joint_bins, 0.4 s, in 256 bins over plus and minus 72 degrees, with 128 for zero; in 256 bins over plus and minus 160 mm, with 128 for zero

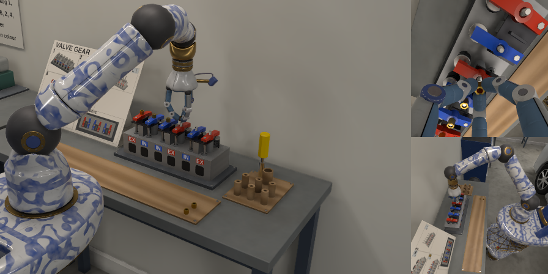R joints 43 49 62 89 -45 70 -153, 568 -38 161, 0 0 -100, -100 0 0, 7, tips 0 -11 146, 10 6 146, -10 6 146. Torso joints 554. Base. Camera -567 -798 737, 78 46 -43, 52 -85 4

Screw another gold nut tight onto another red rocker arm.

127 129 126 130 126 125 129 0 128 128 128 128 128 128 128 128 128 128 128 128 128
